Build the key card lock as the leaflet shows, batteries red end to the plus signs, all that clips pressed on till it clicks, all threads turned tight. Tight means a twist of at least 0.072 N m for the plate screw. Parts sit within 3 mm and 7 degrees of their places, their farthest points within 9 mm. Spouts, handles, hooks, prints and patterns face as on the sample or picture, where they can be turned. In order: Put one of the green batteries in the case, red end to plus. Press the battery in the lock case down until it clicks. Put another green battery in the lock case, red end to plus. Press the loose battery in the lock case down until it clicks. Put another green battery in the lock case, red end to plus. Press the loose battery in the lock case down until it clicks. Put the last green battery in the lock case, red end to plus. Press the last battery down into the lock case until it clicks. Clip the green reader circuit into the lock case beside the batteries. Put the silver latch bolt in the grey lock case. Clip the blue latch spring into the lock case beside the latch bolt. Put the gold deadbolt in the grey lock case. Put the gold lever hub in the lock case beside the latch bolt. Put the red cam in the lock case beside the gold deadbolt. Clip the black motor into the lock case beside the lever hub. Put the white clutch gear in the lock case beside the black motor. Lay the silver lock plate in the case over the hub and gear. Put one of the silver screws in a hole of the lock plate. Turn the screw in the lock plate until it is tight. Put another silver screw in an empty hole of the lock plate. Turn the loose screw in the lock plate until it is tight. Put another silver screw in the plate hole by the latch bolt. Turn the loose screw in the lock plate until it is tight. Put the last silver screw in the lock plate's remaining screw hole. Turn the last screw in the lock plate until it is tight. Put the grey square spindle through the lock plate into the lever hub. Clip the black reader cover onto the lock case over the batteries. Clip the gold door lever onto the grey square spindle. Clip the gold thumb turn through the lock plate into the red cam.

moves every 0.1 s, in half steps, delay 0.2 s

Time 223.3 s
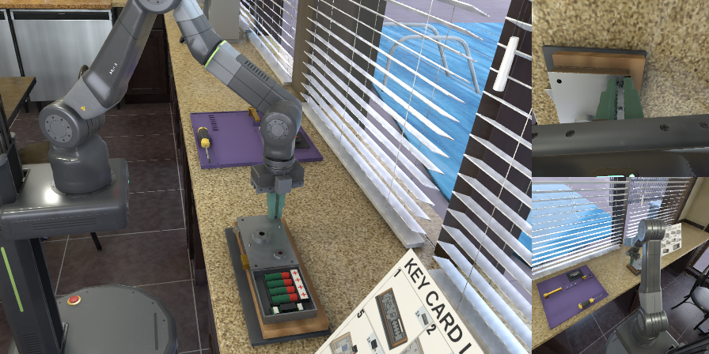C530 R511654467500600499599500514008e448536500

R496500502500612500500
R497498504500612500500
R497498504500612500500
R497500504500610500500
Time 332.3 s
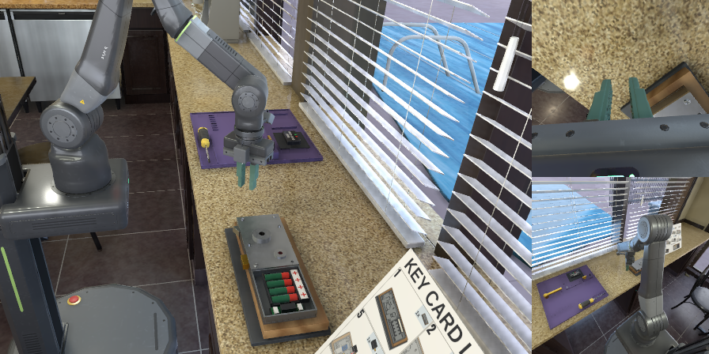C530 R495648494500600500593500463020e432524514

R504498584502462499500
R504500584502462499500
R505500586500462500500
R505498586500462500500
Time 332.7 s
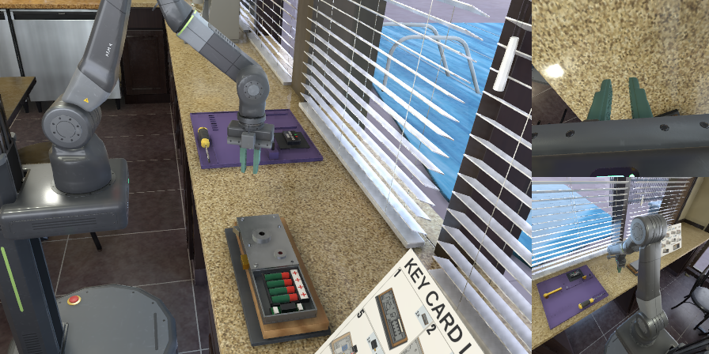C530 R496648512500600500600500491020e431524522

R504498584502462499500
R504498584502462499500
R504500584501462502500
R504500584501462502500
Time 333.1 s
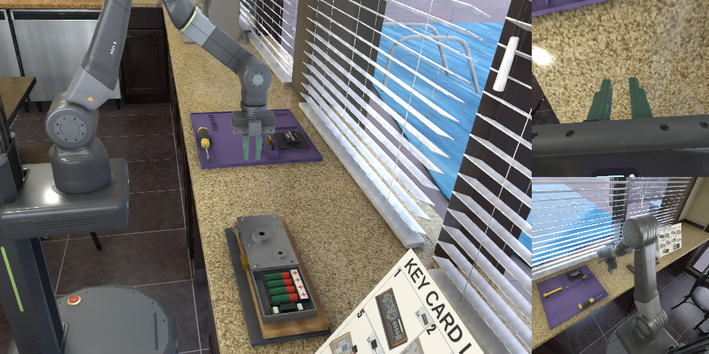C530 R497648531500600500598500520020e431524530

R506498583502464499500
R504498584502464499500
R504498584500462500500
R504500584500462500500
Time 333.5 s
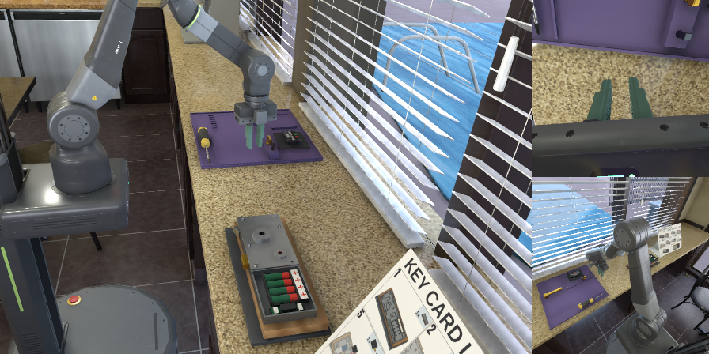C530 R498648549500600500589500546020e432526538

R506500583502462499500
R506498583502462499500
R504498584500462500500
R504498584500462500500
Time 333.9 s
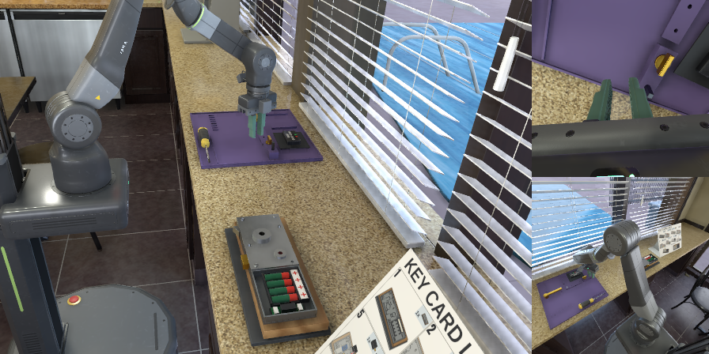C530 R500648568500600500572500570020e433529547

R504498584502462499500
R505500581503462501500
R506500583501462502500
R506502583500462500500
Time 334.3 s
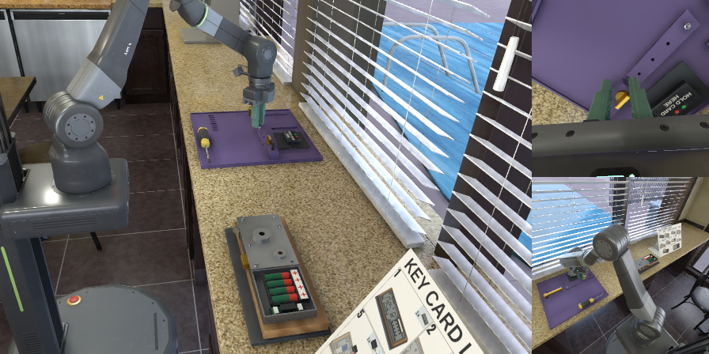C530 R501648586500600500549500587020e434533556

R504506580502464499500
R503512573502466499500
R503520557500470500500
R501526540500476500500
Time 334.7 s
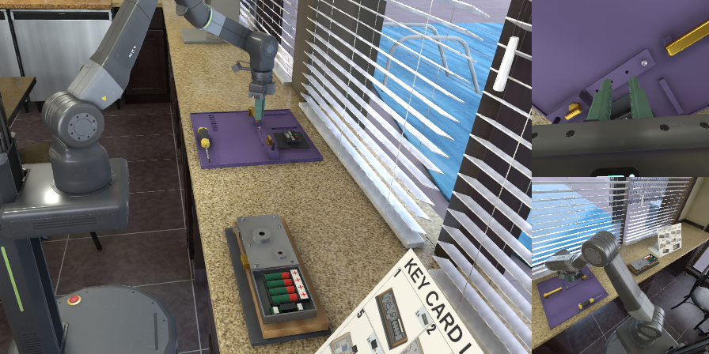C530 R502650602500600500526500596020e435538563

R502524521502484499500
R499520507502492499500
R499512498
hold
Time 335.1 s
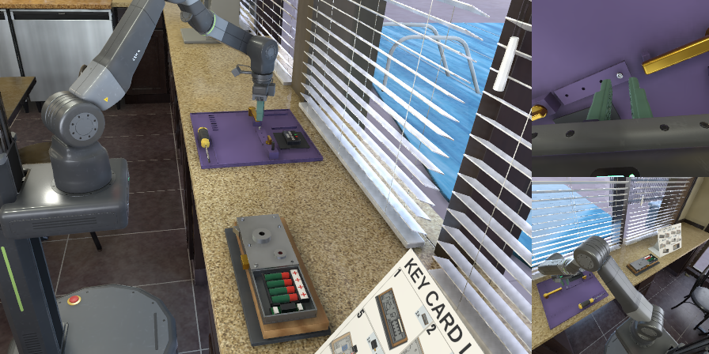C530 R502656610500600500510500599020e438544570

hold
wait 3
R500496496
R499496494
hold
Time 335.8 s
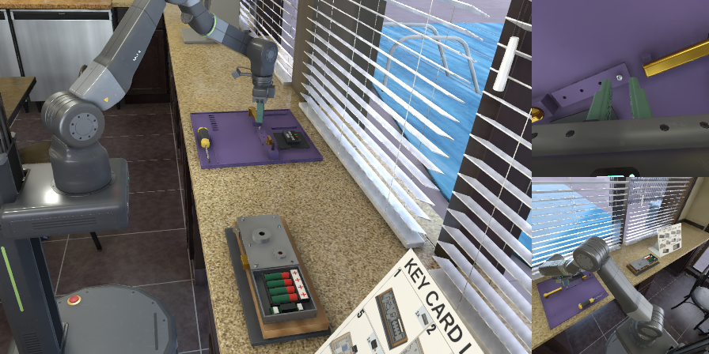C530 R502656610500600500510500599020e438544570

hold
hold
R499510498
R500520500
R500526500
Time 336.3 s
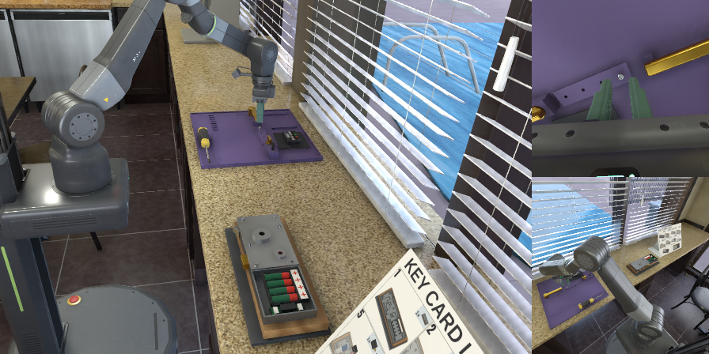C530 R502656610500600500511500599020e438544570

R499524498
R498520496
R498514496
hold
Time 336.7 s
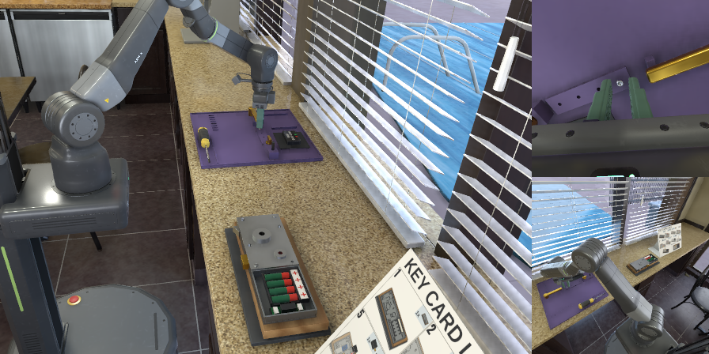C530 R503662610500600500511500599020e440547572

hold
hold
R499498498500498500480
hold
hold
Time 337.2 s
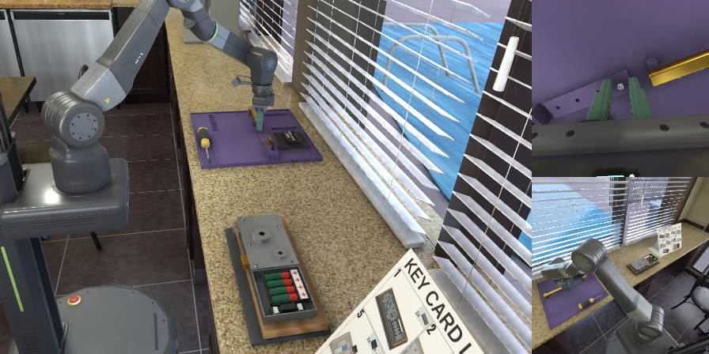C530 R502663610500600500510500599020e440547572

hold
hold
hold
hold
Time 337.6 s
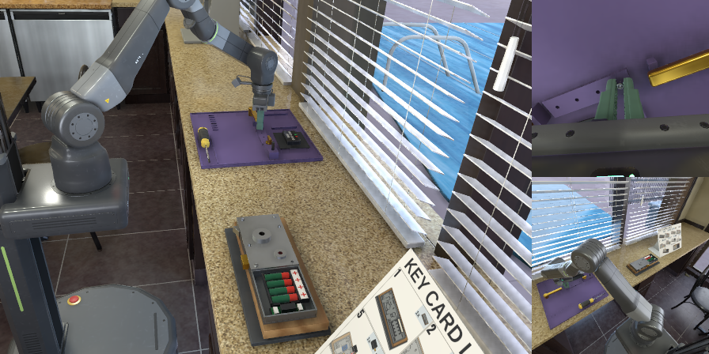C530 R503663610500600500510500600008e440547572

hold
R499482498
R499466498
R498452492500492500500
R498446483500484500500
R503442460500476500500
R505446434500470500500
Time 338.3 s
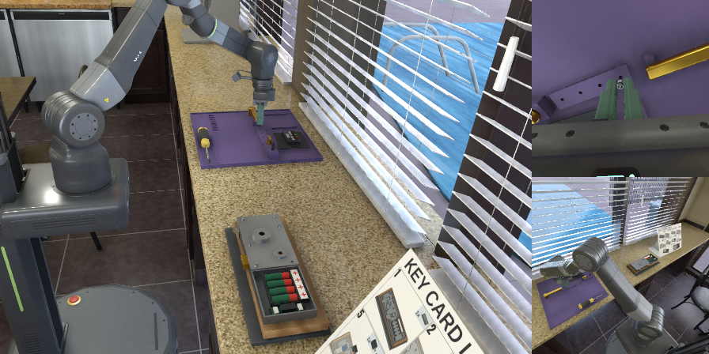C530 R502656609500600500506500600008e437543569

R507460410500464500500
R505478400500462500500
R507490394500464500500
R509496393500464500500
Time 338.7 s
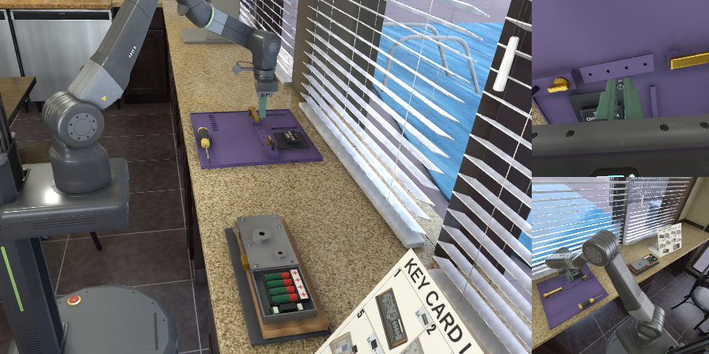C530 R504646594500600500482500598008e435535558

R509498393500462500500
R507498394498462501500
R507500394498464501500
R507498394499464498500
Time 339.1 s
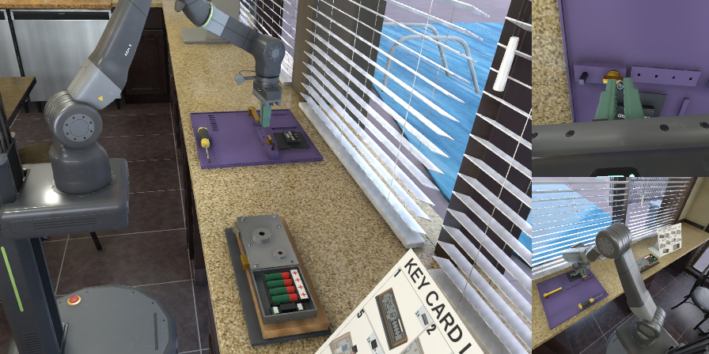C530 R506646571500600501456499590008e436531547

R506498392499462498500
R507498394500462500500
R508500396500462500500
R507500394497462499500
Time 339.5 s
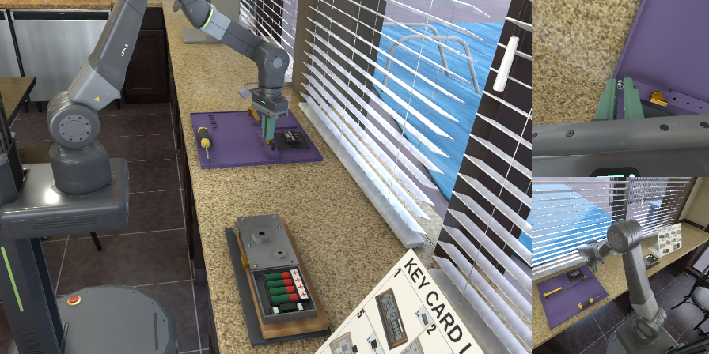C530 R508646548500600500433500574008e437529536

R507498394497464499500
R507498394500464500500
R508498396500462500500
R508500396500462500500
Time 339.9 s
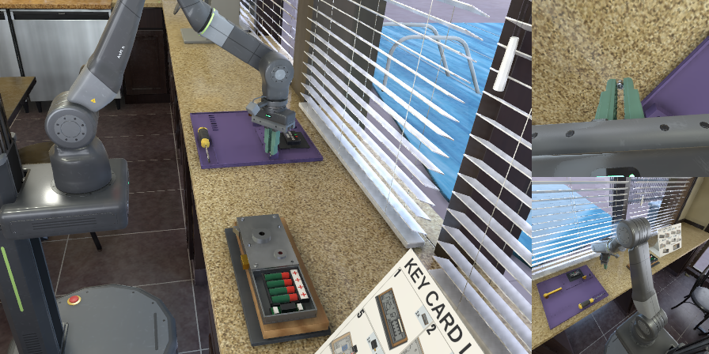C530 R510646526500600500415500553008e439528526

R505500395497462499500
R505498395497462499500
R508496396499464498500
R508498396500464500500
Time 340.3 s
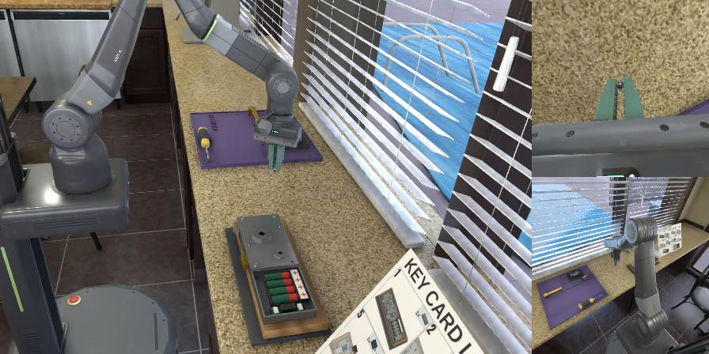C530 R512646505500600500405500530008e441529519

R508500396500462500500
R506500397498462501500
R506498397497462499500
R506498397499462498500
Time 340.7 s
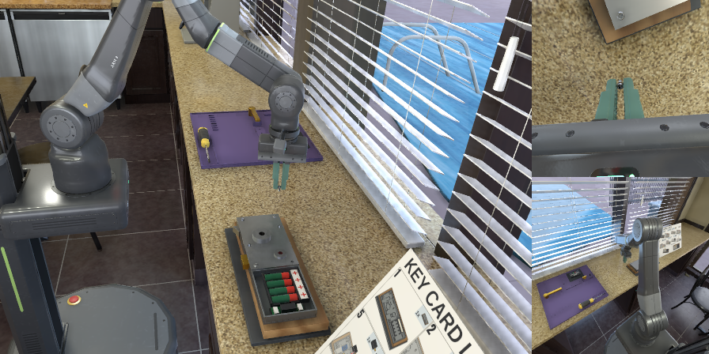C530 R515646480500600501400500499008e446533506

R506498397500464500500
R506498397500464500500
R507498399499464498500
R506498401499464498500
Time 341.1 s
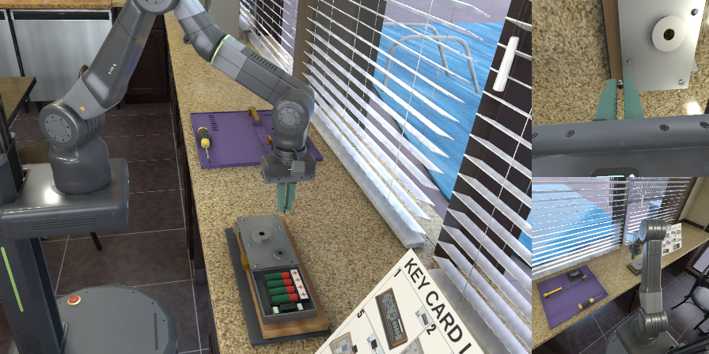C530 R516646460500600500403500475008e448536497

R506502413498468501500
R505504425498472501500
R504506439499478498500
R501508454499482498500
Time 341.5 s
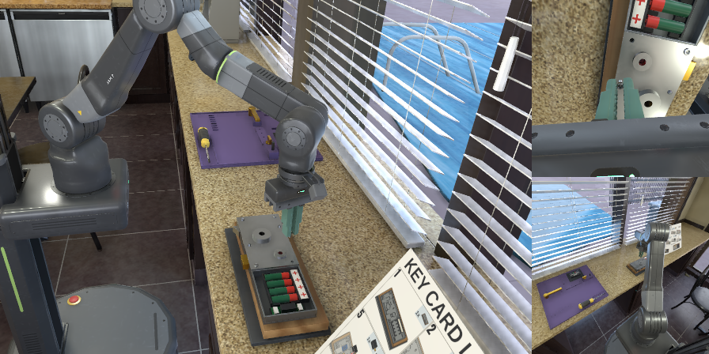C530 R519646437499600500414500449008e453545484

R500514475
R500514491500496500500
R497510499500498500500
hold
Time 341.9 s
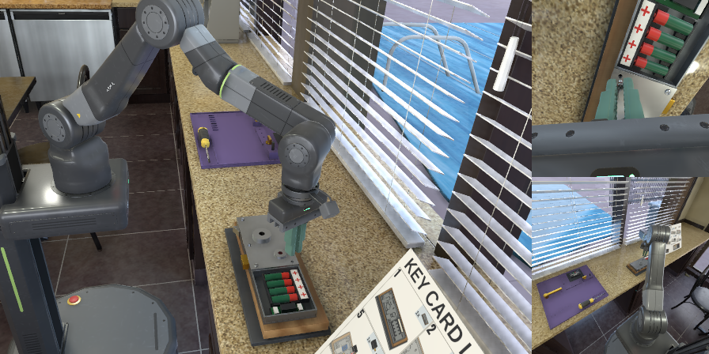C530 R519648428500600500420500440008e454548480

hold
hold
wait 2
R498498505
R497498506
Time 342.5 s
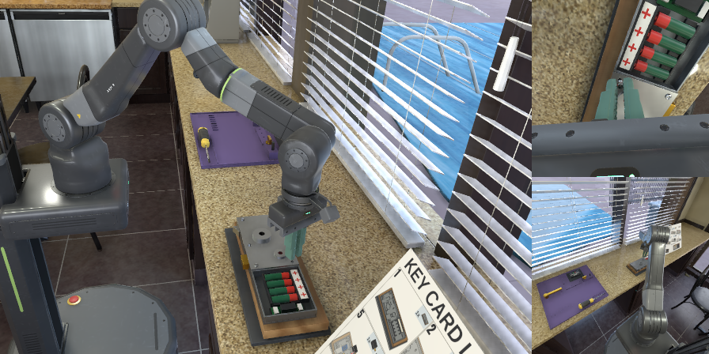C530 R519650428500600500421500439008e455549480

hold
hold
hold
R498502501
R498506501
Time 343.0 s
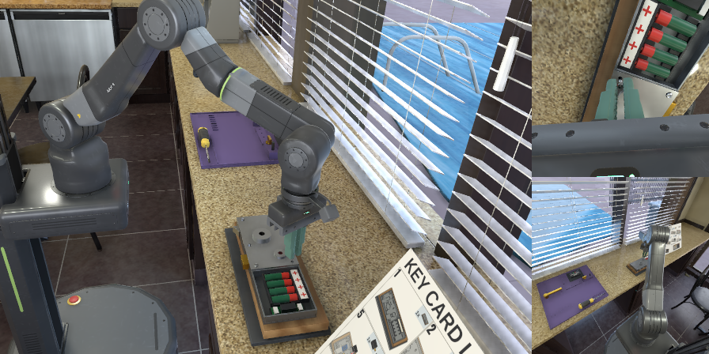C530 R519650428500600500421500439008e455548480

R498510501
R498512501
R498512501
R498510501
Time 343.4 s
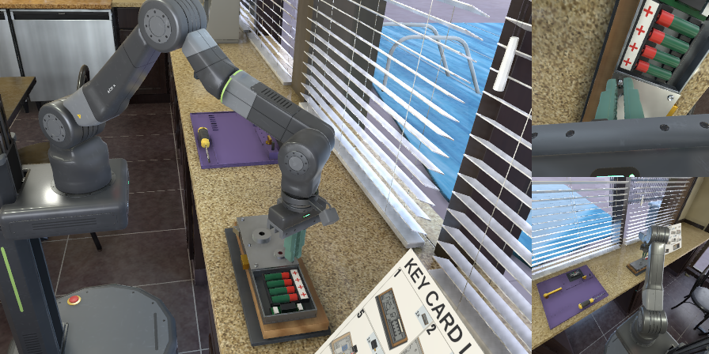C530 R519652428500600500421500439008e456549479

hold
R496500502
hold
hold
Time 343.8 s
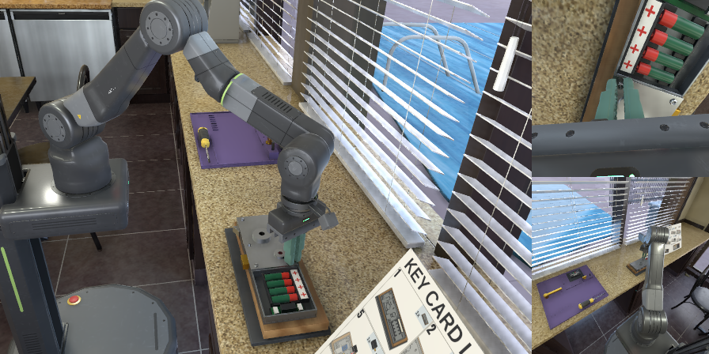C530 R519654428500600500421500439008e456550479

R498500501500544500500
R498498501500588500500
R498498501500606500500
R498498501500608500500
R498498501498608501500
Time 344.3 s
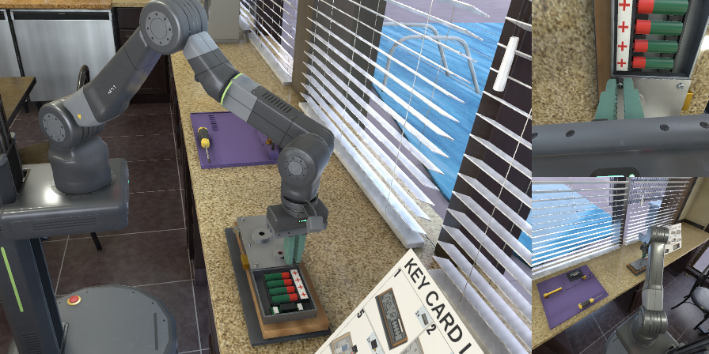C530 R519654428500600500401500486008e456550479

R496498502498608501500
R496498502500606500500
R496498502500606500500
R496498502500608500500
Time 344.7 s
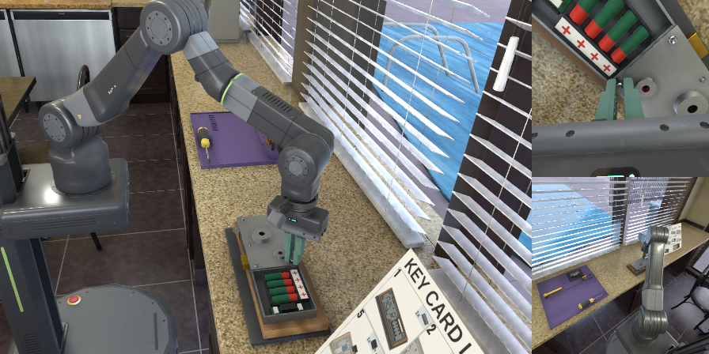C530 R519654428500600500421500562008e456550479

R496498502500608500500
R496498502500608500500
R496498502500608500500
R496498502500608500500
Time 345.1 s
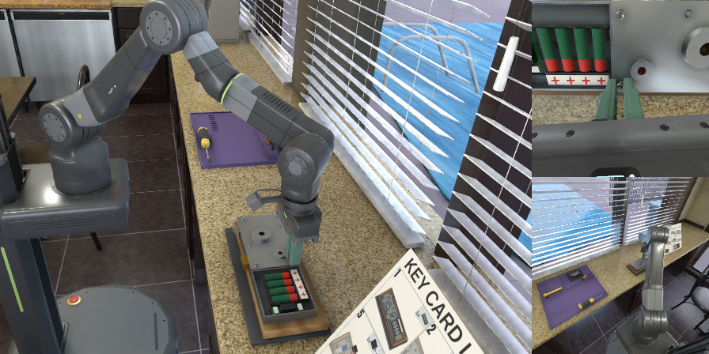C530 R519654428500600500490500599008e456550479

R496498502500606500500
R496498502500606500500
R496498502502608499500
R496498502502608499500
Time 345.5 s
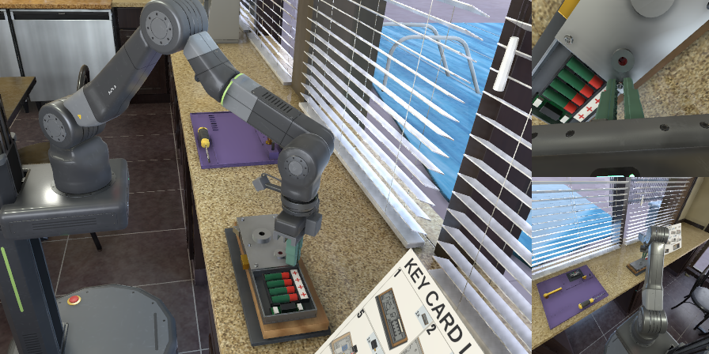C530 R519654428500600500556500583008e456550479

R496498502500608500500
R496498502500608500500
R497498504500608500500
R497498504500606500500
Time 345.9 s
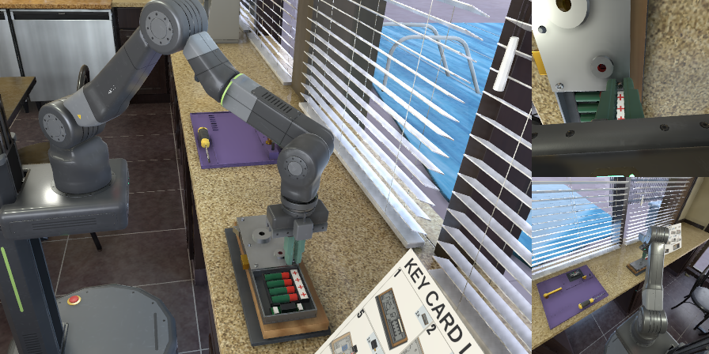C530 R519654428500600500600500507008e456550479

R497496504500606500500
R497496504500608500500
R497496504500608500500
R499496503500608500500
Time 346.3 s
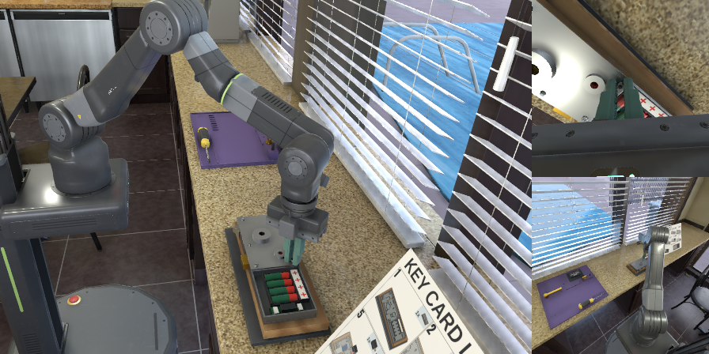C530 R519654428500600500574500433008e456550479

R499496503500608500500
R498496501499608498500
R498496501499600498500
R498496501500562500500
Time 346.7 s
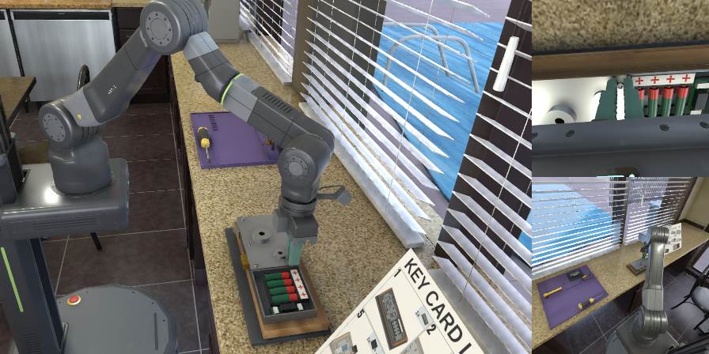C530 R519654428500600500503500400008e456550479

R498496501500522500500
hold
hold
R499496503499500498510
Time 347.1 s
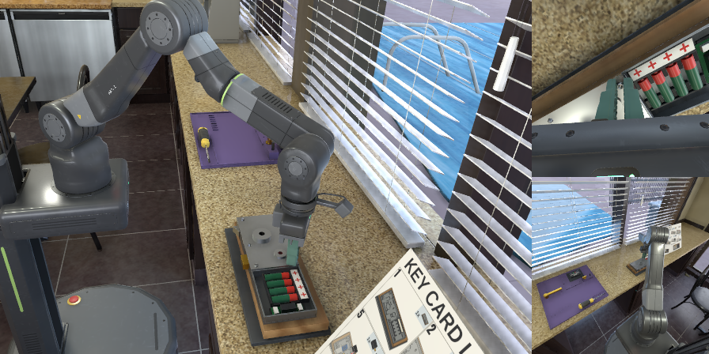C530 R519654428500600500476500403008e456550479

R499496503499500498506
R498496501500500500500
hold
R496498502
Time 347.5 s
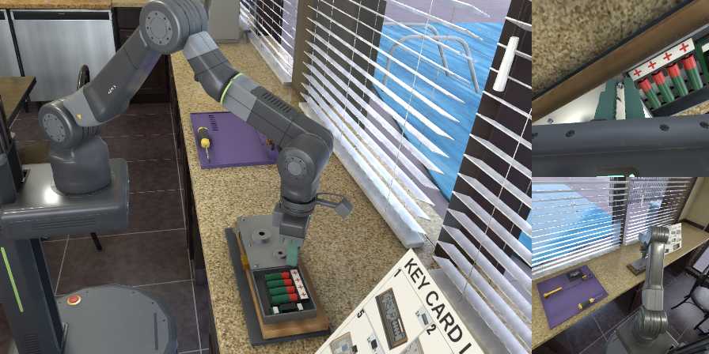C530 R519654428500600500476500403016e456550479

R496494502
R498490501500494500500
R498492501500458500500
R498496501500418500500
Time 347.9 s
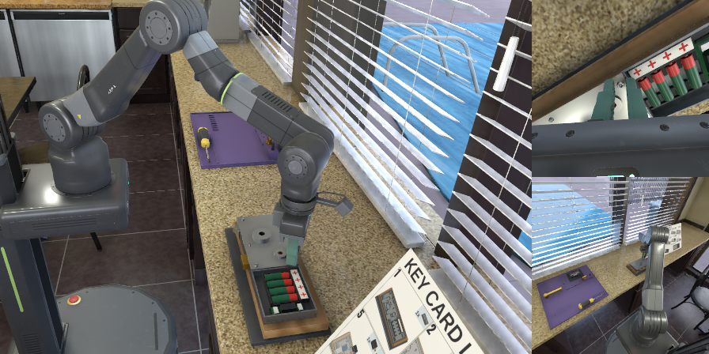C530 R519653428500600500477500403014e456550479

R498498501499400498500
R499498503499396498500
R496496502500396500500
R496498502501396502500
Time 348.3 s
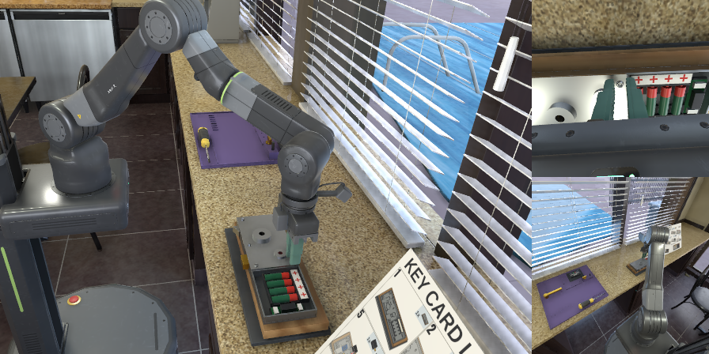C530 R519653428500600500543499410014e456549480

R498498501500396500500
R498498501500396500500
R496496502500396500500
R496498502500396500500
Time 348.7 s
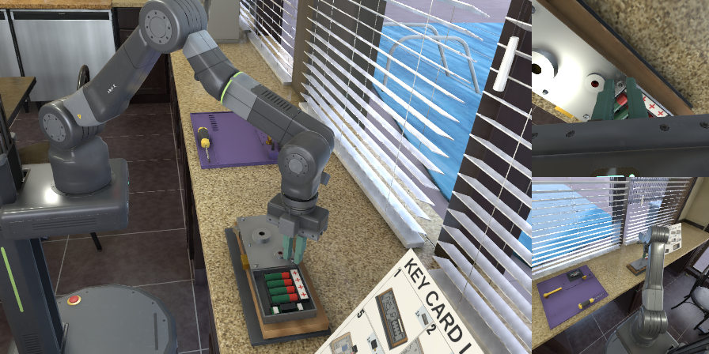C530 R519653428500600500590500457014e456549479

R498498501500396500500
R498498501500396500500
R498498501500396500500
R498498501500396500500
